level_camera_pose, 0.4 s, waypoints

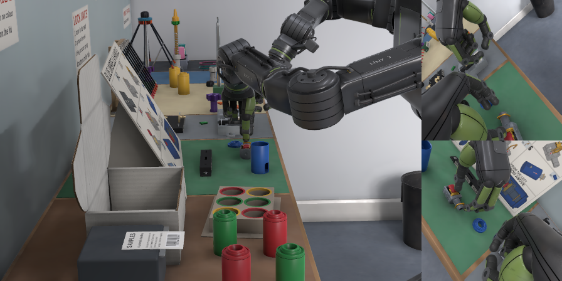R 117 418 1688, 0 100 -1, -91 -1 -42, 0, tips 17 37 106, 19 57 108, 7 44 74, -10 40 66, -21 40 59. L 71 435 1568, 1 100 1, -8 1 -100, 34, tips 15 -22 124, 23 -71 126, 6 -72 125, -10 -41 66, -21 -39 60. Base. Camera 486, -1 28 96, 100 2 0
R529604672500600499409499458000t500500500i500500500m500500500r500500500l500500500 L518609642501600501492501400034t500500500i500500500m500500500r500500500l500500500 B500500500

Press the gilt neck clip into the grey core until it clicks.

Ri500499499l500500499 L518609641498599487491487401034r500500499 B500499500
